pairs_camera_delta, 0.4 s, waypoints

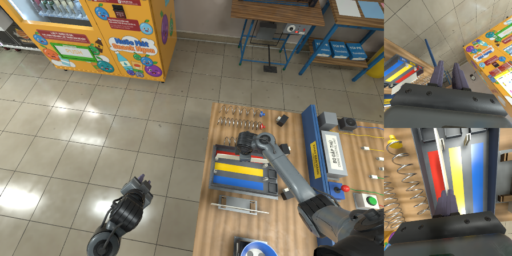R 271 151 949, 22 45 86, -11 89 -44, 3. L -184 203 702, -4 -15 99, -63 -76 -14, 24. Base. Camera 1043, 0 -44 -90

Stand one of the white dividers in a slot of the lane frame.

R: position x=+2 y=+6 z=+14 rotation rx=+0.0 ry=+2.3 rz=+1.3 grip=-3 | L: position x=+0 y=+0 z=+0 | base forward=+0 left=+0 turn_left=+0.0
